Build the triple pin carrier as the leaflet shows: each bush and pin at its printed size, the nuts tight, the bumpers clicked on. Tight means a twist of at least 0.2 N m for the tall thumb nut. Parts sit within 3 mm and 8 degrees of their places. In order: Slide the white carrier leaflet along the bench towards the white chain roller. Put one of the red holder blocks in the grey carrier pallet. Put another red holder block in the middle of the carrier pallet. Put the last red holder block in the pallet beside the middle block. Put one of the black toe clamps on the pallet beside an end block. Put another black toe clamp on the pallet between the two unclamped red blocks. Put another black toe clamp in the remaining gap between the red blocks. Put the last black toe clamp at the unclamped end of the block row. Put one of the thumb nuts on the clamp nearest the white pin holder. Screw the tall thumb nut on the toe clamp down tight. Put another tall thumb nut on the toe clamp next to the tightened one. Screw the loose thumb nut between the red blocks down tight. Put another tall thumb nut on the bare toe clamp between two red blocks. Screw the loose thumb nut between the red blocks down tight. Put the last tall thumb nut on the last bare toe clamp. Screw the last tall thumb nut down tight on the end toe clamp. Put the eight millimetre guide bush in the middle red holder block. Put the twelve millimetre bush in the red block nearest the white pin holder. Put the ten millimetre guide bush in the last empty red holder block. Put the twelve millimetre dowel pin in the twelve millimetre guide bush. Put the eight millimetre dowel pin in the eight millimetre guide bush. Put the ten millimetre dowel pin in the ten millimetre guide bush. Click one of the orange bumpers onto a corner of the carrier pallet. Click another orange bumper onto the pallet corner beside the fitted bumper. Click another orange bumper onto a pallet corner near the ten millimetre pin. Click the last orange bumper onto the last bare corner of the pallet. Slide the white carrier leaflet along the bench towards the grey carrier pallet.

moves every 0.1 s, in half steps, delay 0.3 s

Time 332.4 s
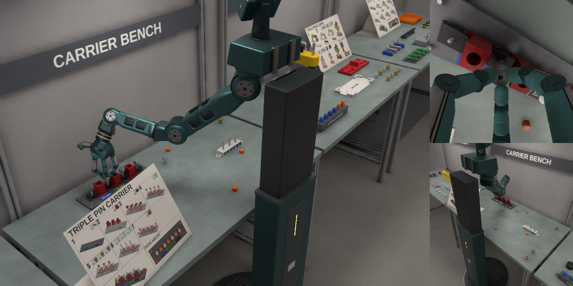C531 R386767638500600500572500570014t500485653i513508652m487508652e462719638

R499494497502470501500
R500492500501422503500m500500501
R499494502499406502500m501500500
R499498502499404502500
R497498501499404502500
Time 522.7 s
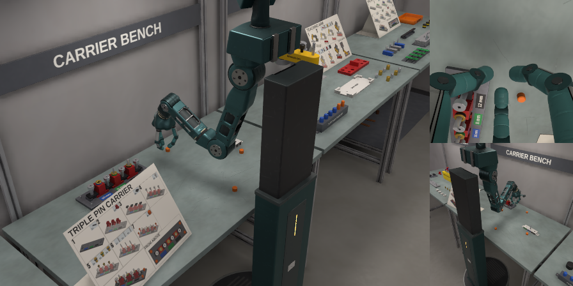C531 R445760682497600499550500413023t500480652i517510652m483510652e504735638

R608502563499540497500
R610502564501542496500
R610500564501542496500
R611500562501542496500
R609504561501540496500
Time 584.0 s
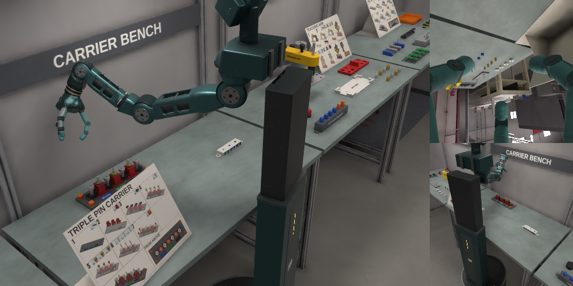C531 R365707613500576434578459453074t500454652i539523653m461523652e434690630

B473500500
B463500500
B454500501
B446500501
B440500501
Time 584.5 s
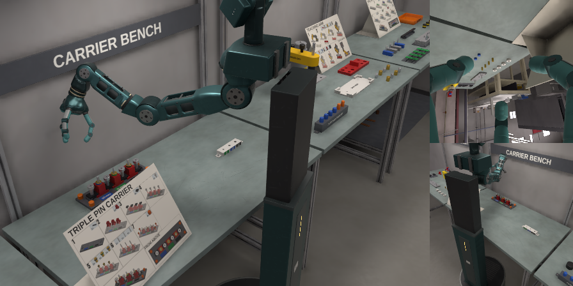C531 R374708608500575434578458453074t500454652i539523653m461523652e444690625

B437500501
B436500501
B436500500
B438500500
B443500500
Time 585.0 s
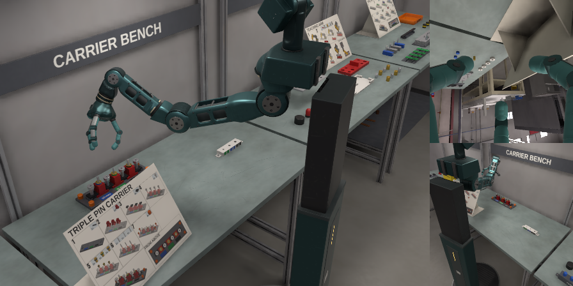C531 R401708594500576435578459453074t500454652i539523653m461523652e467690613

B450500501
B459500501
B469500500
B479500500
B490500500
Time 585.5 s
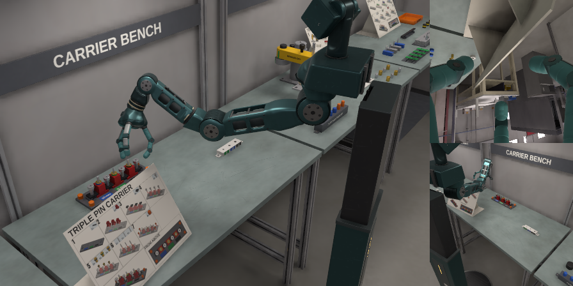C531 R431707579500576435578459453074t500454652i539523653m461523652e500690597

hold
hold
hold
hold
hold
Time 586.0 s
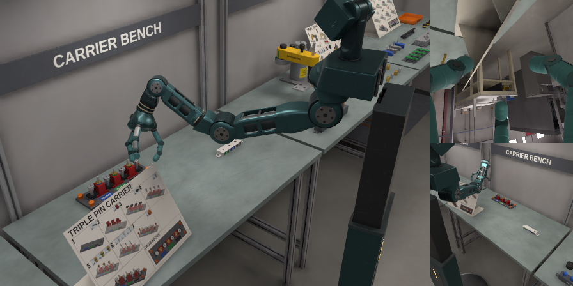C531 R435708577500576435578459453074t500454652i539523653m461523652e505690594

hold
hold
hold
hold
R488508503
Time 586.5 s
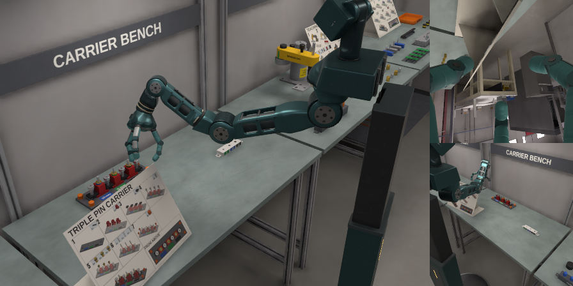C531 R436707577500576435578459453074t500454652i539523653m461523652e505690594

R479518504
R481530492
R485540480t500503500i497499500m502499500
R491544470t500505500i496497500m504498500
R496544463502502501500t500505500
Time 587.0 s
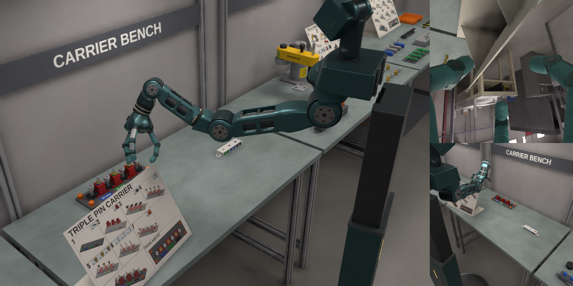C531 R433710577500575434578459453074t500454652i539523653m461523652e504688595

R500544462t500505500i496497500m504498500
R502542463t500505500i495497500m504498500
R501536470t500505500m504498500
R500526477t500505500i495497500m504497500
R499514489t500505500i495497500m504497500
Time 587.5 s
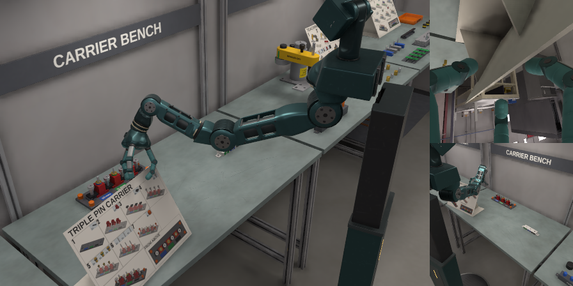C531 R431722568500576435578459452063t500461652i535520653m465520652e505695589

R499504494t500505500i495497500m504498500
Rt500505500i495497500m504498500
Rt500505500i495497500m504498500
Rt500505500i495497500m504498500
Rt500505500i495497500m504498500
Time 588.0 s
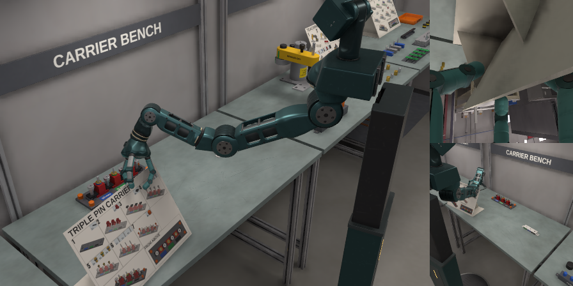C531 R431727564500576435578459452048t500469652i527516653m471517652e507698586

Rt500505500i495497500m504498500
Rt500505500i495497500m504498500
Rt500505500i495497500m504498500
Rt500505500i495497500m504498500
Rt500505500i495497500m504498500
